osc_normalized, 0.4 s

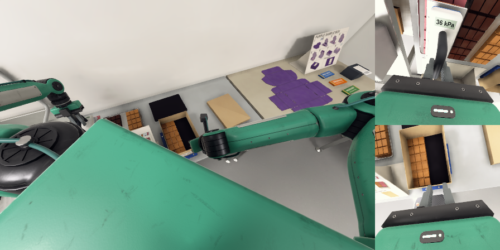R 355 101 208, 31 36 -88, 75 -66 0, 26. L 185 714 165, -24 -28 -93, 76 -65 0, 18. Base. Camera 116 38 744, 47 23 -85, 44 -90 0

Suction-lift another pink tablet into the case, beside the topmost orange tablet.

[-0.005, -0.008, 0.001, 0.000, 0.000, 0.000, 0.53, 0.343, -0.311, 0.283, 0.000, 0.000, 0.000, 1.00, 0.000, 0.000, 0.000]
